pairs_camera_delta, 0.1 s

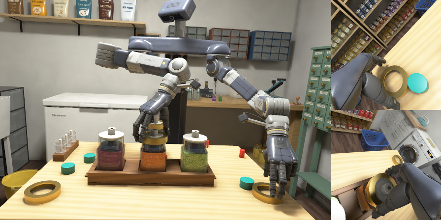R -36 81 725, -5 98 19, -76 9 -65, 96, tips 15 -9 124, 24 105 124, 6 106 125, -10 42 59, -22 40 53. L 311 215 663, -5 98 20, 20 -18 96, 96, tips 15 12 123, 24 -106 124, 6 -106 125, -10 -40 66, -21 -40 59. Base. Camera 1187, 5 -98 -19

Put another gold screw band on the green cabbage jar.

R: position x=-1 y=+0 z=+0 rotation rx=+1.3 ry=-23.9 rz=-5.2 thumb thumb_x=+0 thumb_y=-3 thumb_z=-1 index index_x=+0 index_y=+0 index_z=+0 middle middle_x=+1 middle_y=+1 middle_z=+0 ring ring_x=+0 ring_y=+0 ring_z=+4 little little_x=+1 little_y=+0 little_z=+3 | L: position x=+0 y=+0 z=+0 rotation rx=+0.0 ry=+0.0 rz=-0.1 thumb thumb_x=+0 thumb_y=+0 thumb_z=+0 index index_x=+0 index_y=+0 index_z=+0 middle middle_x=+0 middle_y=+0 middle_z=+0 ring ring_x=+0 ring_y=+0 ring_z=+0 little little_x=+0 little_y=+0 little_z=+0 | base forward=+0 left=+0 turn_left=+0.0
